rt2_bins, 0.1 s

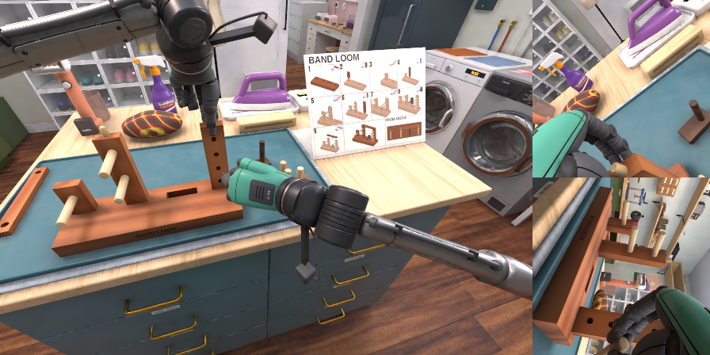R 496 8 111, 89 9 -45, 0 98 19, 4, tips 15 38 124, 24 56 125, 6 59 125, -11 43 56, -22 42 51. L 567 72 200, 0 -1 -100, -98 -20 0, 15, tips 15 -31 124, 23 -60 125, 6 -60 125, -10 -41 57, -22 -41 52. Base. Head -4 33. Camera 144 -6 417, 76 -6 -65, -7 -100 1

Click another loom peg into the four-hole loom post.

0 125 135 119 123 108 136 255 128 128 128 128 128 128 128 128 128 128 128 128 128 128 128 128 128 128 128 128 128 254 128 128 128 128 128 128 128 128 128 128 128 128 128 128 128 128 128 128 128 128
